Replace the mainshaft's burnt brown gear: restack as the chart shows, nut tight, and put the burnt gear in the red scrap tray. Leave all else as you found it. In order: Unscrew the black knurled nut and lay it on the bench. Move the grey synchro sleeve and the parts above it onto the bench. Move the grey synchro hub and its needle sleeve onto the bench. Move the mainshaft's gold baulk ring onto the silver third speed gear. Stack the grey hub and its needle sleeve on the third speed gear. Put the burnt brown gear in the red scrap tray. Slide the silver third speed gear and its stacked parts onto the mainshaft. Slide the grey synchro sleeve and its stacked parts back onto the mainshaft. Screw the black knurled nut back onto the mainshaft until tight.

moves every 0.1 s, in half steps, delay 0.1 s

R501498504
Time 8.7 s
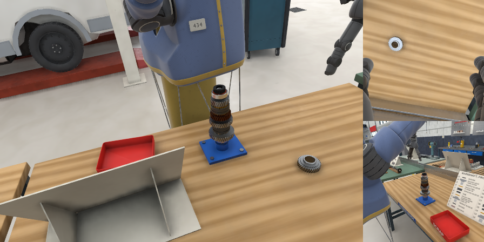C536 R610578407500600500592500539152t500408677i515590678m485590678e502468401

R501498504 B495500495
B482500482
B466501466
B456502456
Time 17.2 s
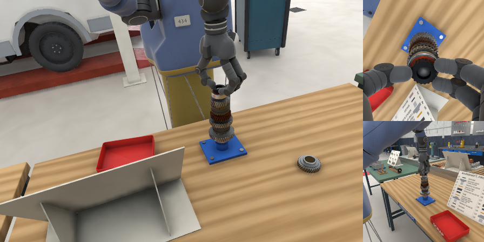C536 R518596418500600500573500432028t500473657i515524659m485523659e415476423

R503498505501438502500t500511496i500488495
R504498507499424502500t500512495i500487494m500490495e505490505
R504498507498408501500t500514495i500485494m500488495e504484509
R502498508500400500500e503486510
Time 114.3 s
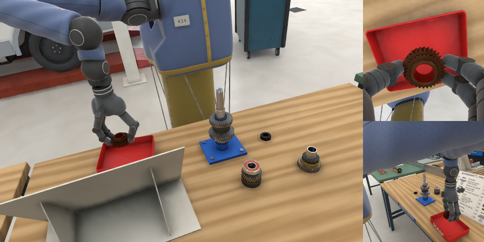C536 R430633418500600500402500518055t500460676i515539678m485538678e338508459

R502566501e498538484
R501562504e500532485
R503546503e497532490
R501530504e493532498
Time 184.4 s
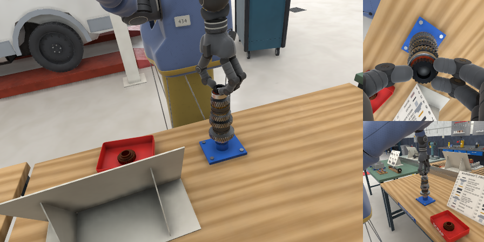C536 R518595418500600500565500424026t500474658i515523660m485523661e414479422

hold
R499498502500498500500t500511496i500489495m500488494
Rt500504499i500496498m500495498
R501496502t500499500i500501500m500501500
R501496502500496500500t500498500i500502500m500502500
R501498502500476500500t500497500i500503500m500504500
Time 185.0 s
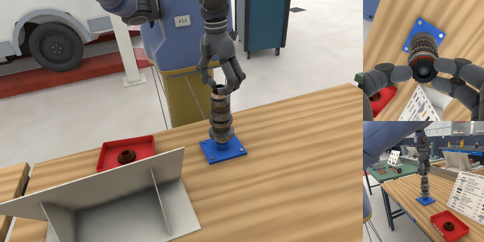C536 R518595418500600500565500424028t500472659i515524661m485523661e414479422

R501498502500452500500t500496500i500504500m500505500e497496503
R501498504500428500500t500493501i500507499m500507499
R501498504498410501500t500495500e502488508
R501500502498402501500t500499500i500503500
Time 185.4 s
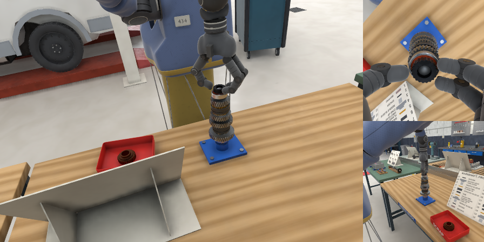C536 R518595418500600500590500456040t500467659i515529660m485529661e414478422

R502498501500402500500m500501500e502488508
R502498501501402502500
R502498501499402502500t500501500e504486507
R502498501498402501500
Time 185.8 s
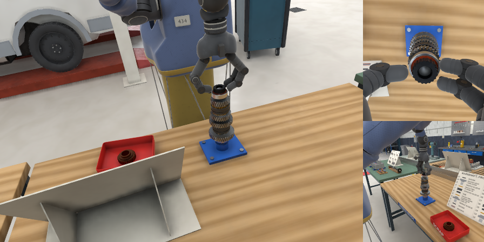C536 R518596418500600500596500528042t500467659i515531660m485531660e415475424

R502498501500402500500e500486508
R502498501500402500500
R503496503498402501500
R501498504499402502500e504486509
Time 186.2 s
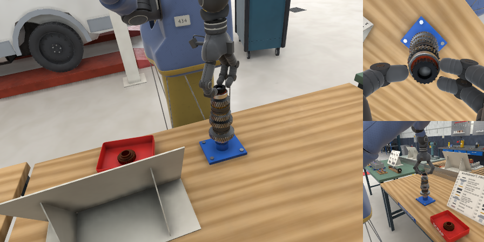C536 R518596418500600500552500585041t500467659i515531660m485531660e416471426

R502498501499402502500
R503496503500402500500e505484511
R501498504500402500500
R503498503500402500500
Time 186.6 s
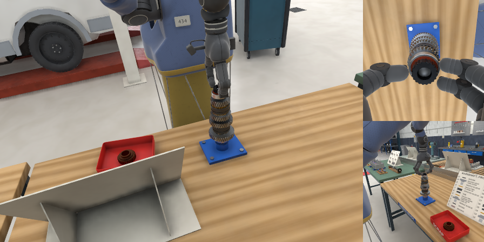C536 R518596418500600500481500598041t500467659i515531660m485531660e417467428

R502498501498402501500e506486509
R502496501498402501500
R503496505500402500500e507484511
R501498504501402502500
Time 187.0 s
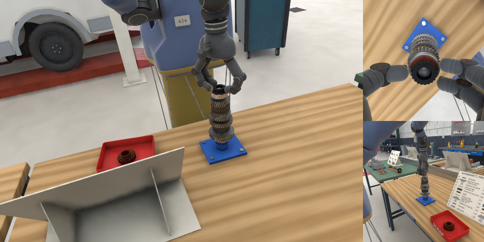C536 R518596418500600500420500560041t500467659i515531660m485531660e419464431

R501498502498402501500
R502498501498418501500e503488510
R501496504500456500500
R503496503
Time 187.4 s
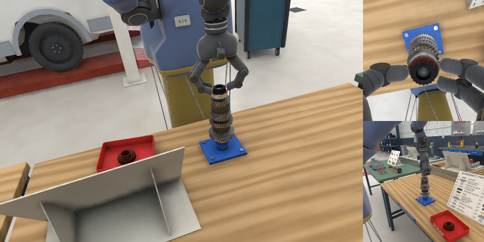C536 R518596418500600500400500501041t500467659i515531660m485531660e421460433

hold
R502498501500500500500
hold
hold
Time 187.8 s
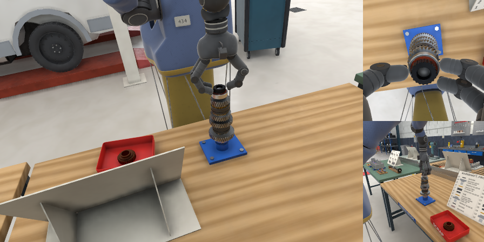C536 R518596418500600500400500499041t500467659i515531660m485531660e421460433

R501498504t500505500i500495500m500495500
R501498504498498501500
Rt500505500i500495500m500495500
R502498501500502500500t500498500i500495500m500495500
R501498502500502500500i500495500m500495500
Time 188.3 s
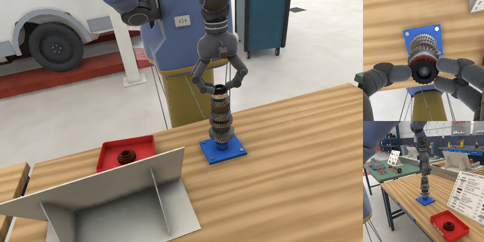C536 R518596418500600499400500498032t500472659i515526660m485526660e421460434

Ri500495500m500495500
Ri500494500m500501500
R503498503500508500500t500504499i500498499m500498499
R505498503500542500500t500510497i500494497m500493497
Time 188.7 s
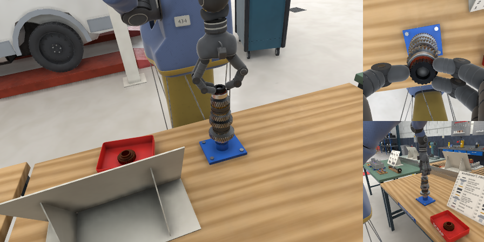C536 R518596418500600500400500499031t500469659i515522661m485524660e420460434

R505498503500578500500t500515494i500490494m500488495e493516487
R502498501500596500500t500515493i500487493m500487494
R502498501500600500500t500515493i500485493m500486494e490520486
R502498501499600498500
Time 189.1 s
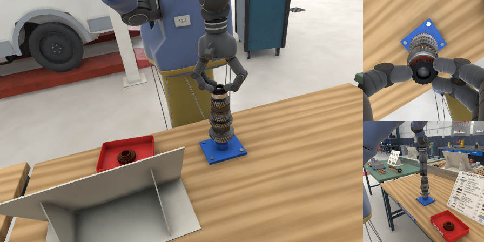C536 R518596418500600500415500553027t500473658i515523661m485523660e420462432

R502498501499600498500e486520487
R501498502500602500500
R500498500500602500500e490520486
R500498500499600498500
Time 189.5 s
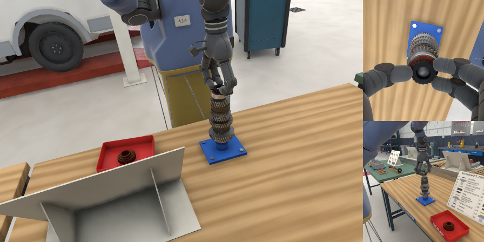C536 R518596418500600500474500596027t500473658i515522661m485523660e418466429

R501498502499598498500e487520489
R500498500500596500500
R500498500500594500500e493518489
R501498502499596498500
